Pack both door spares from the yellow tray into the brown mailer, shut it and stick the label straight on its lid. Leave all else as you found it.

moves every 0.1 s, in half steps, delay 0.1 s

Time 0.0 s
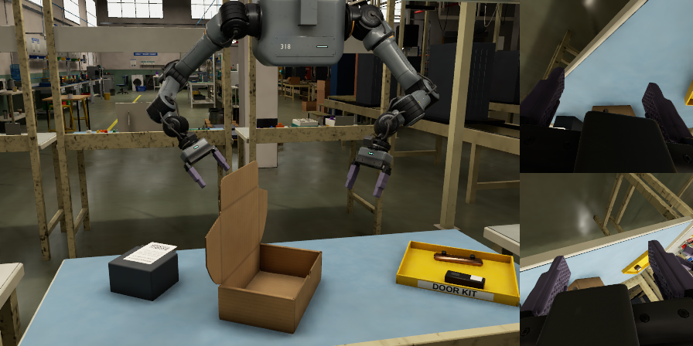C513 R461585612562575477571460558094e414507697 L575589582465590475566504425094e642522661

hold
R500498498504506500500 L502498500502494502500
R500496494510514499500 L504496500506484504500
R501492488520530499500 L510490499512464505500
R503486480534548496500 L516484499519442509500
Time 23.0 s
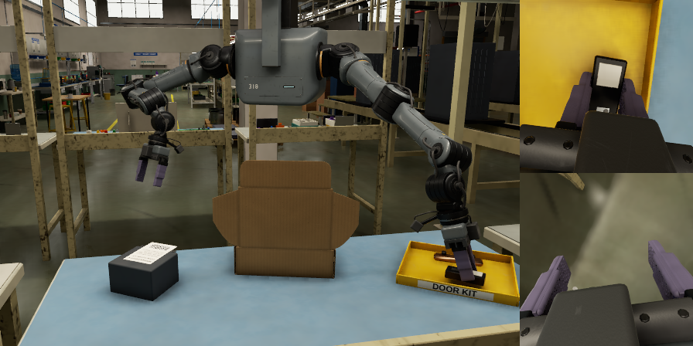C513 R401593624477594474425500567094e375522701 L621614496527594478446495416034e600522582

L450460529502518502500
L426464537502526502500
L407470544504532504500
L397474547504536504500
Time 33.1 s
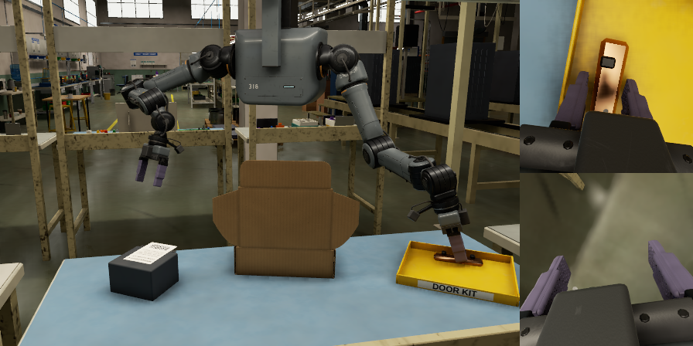C513 R401593624477594474425500567094e375523701 L631620529530594484464495407041e598566627

L500498500500500500494
L500500500
L500500500500500500494
hold
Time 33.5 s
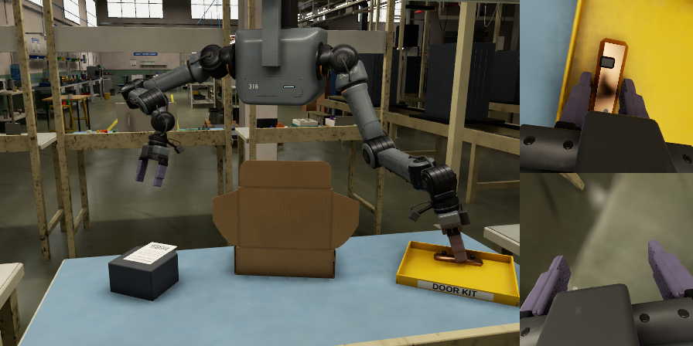C513 R401593624477594474425500567094e375523701 L631620529530594484464495407031e598566627

L500500500500500500494
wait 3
L500492500
L498480500
L494466500500502500500
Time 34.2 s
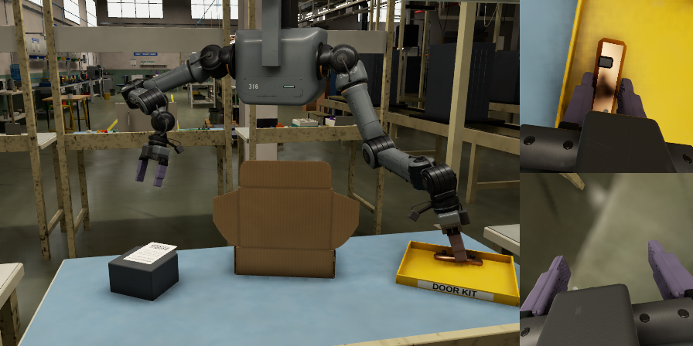C513 R401593624477594474425500567094e375523701 L630618529530594484464495407031e598566627

L486454499500504500500
L464452498502510500500
L440456498502518502500
L414464500502524504500
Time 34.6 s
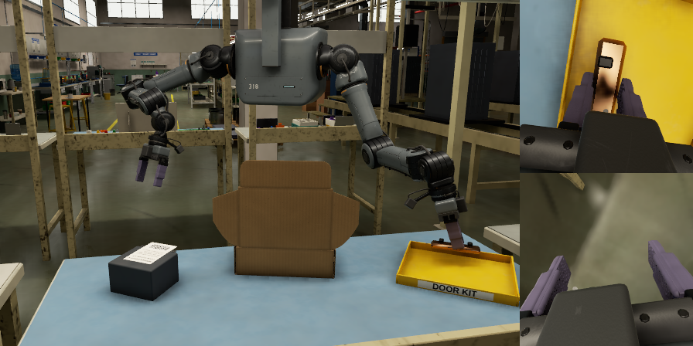C513 R401593624477594474425500567094e375523701 L623607529528594482456496410031e596567628

L396470499504530504500
L388476497502534502500
L386476498498534502500
L386478500496534502500
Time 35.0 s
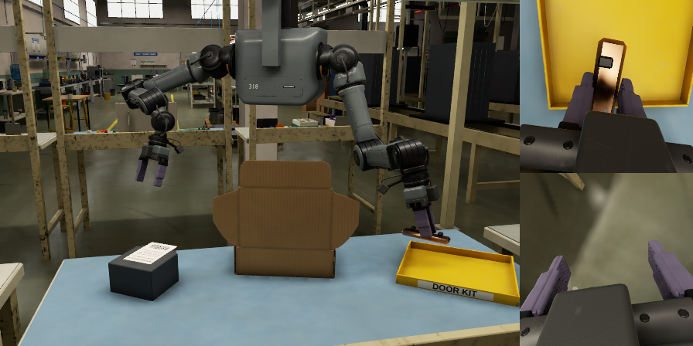C513 R401593624477594474425500567094e375523701 L598601528521595476436495423031e588570629

L386480498496536502500
L386480498496536502500
L384480498496536502500
L384484500498536502500
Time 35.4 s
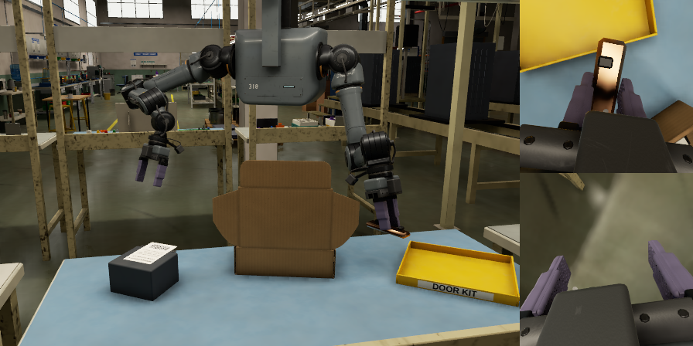C513 R401593624477594474425500567094e375523701 L572597528512594469417492444031e580572630

L384488500498534502500
L384488498498534502500
L384490498500534500500
L384496500502534498500
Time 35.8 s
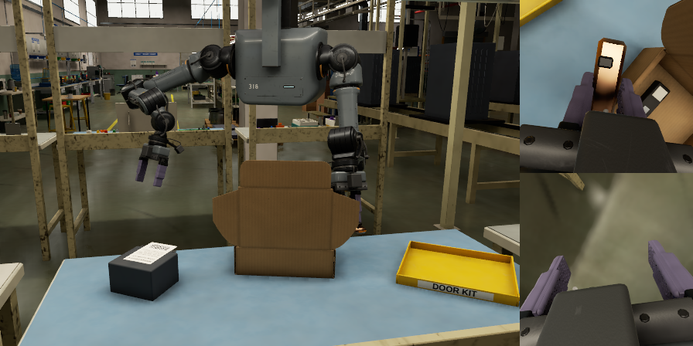C513 R401593624477594474425500567094e375523701 L546594528503594466405492468031e572571628

L386498498502534498500
L386502498502534498500
L386504498502532498500
L398506497500528498500
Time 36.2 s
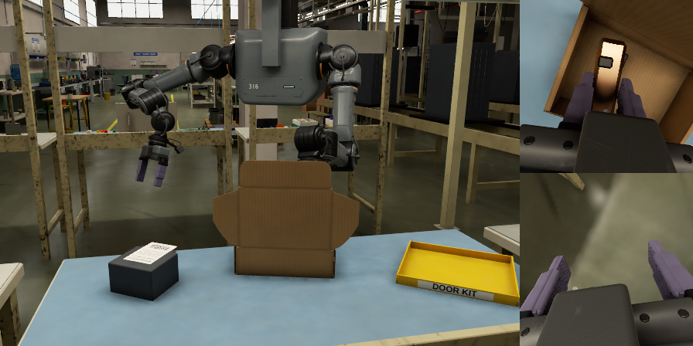C513 R401593624477594474425500567094e375523701 L523595527498594467401494491031e563568621

L412506496498526498500
L440506498498518500500
L464504498498510502500
L484502501498506500500
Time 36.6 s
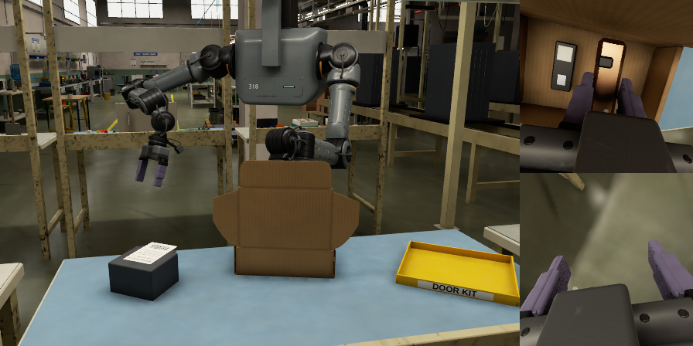C513 R401593624477594474425500567094e375523701 L506596527493594467400495507031e558566618

hold
hold
hold
L500510500
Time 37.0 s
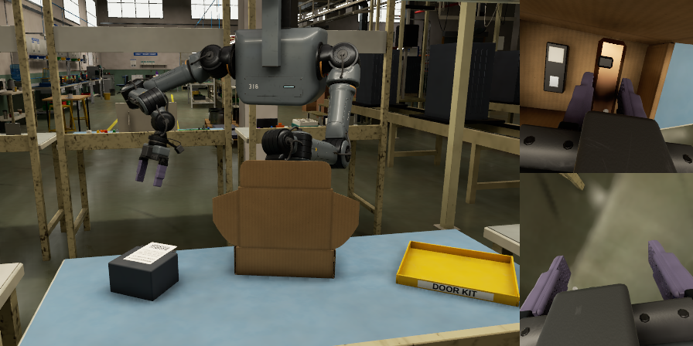C513 R401593624477594474425500567094e375523701 L505596527493594466401495509031e558566617

L500524500
L500544500e516500497
L500562500e520500495
L502570500
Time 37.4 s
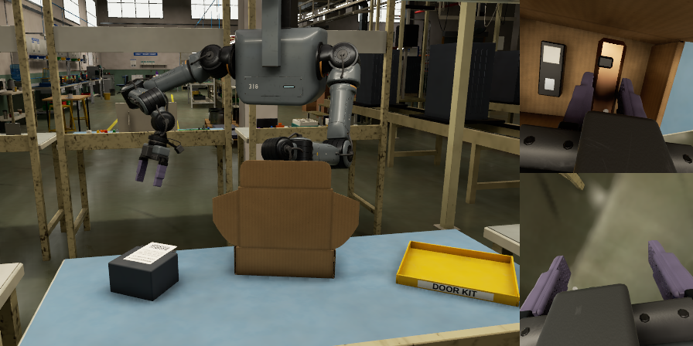C513 R401593624477594474425500567094e375522701 L505605527493594466400496509031e561566617

L500570502
L500556502
L500538500
L500522500
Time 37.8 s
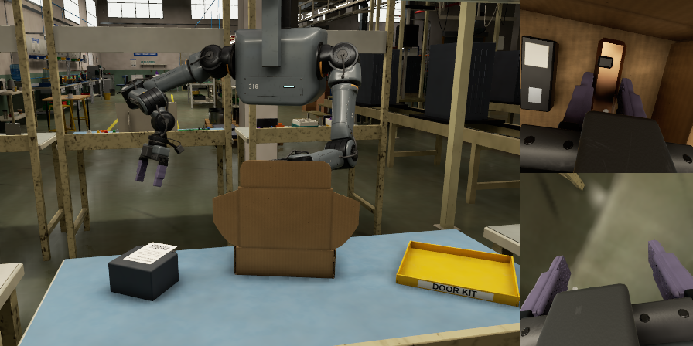C513 R401593624477594474425500567094e375523701 L505618527493594466401495509031e564566616

L500512500500500500516
hold
hold
hold
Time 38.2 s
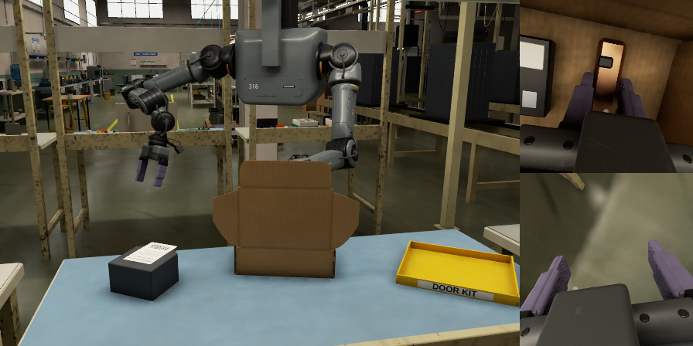C513 R401593624477594474425500567094e375523701 L505620527493594466401495509045e564566616

L500500500
hold
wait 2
L500490502
L500478504
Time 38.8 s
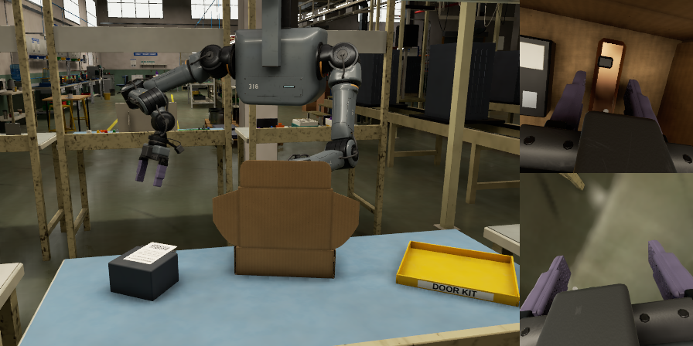C513 R401593624477594474425500567094e375523701 L505619527493594466400496509047e564566617

L503458508
L507442514
L520434525500500502500
L532432536498500502500
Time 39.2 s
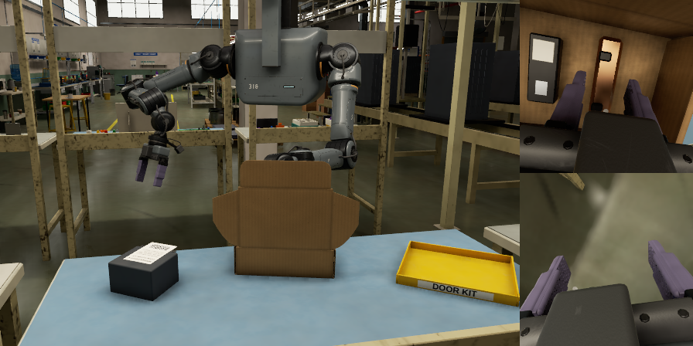C513 R401593624477594474425500567094e375523701 L507607530492594466401495509047e563568621

L551444551496500502500
L566458564496500502500
L575476571496500502500
L577490573494500502500
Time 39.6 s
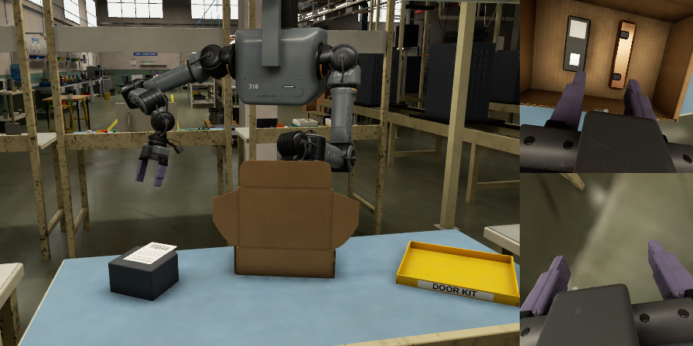C513 R401593624477594474425500567094e375523701 L521597544490592463401493509047e566574638

L572502565494500502500
L562510554496500502500
L542510535
L525508520498500500500
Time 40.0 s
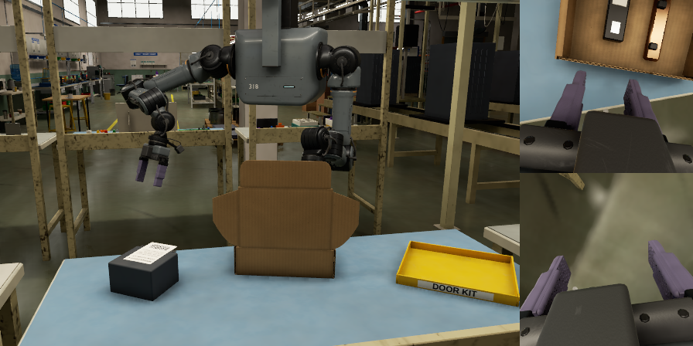C513 R401593624477594474425500567094e375523701 L534598556488591460401491510047e570576657

L513504507
hold
hold
hold
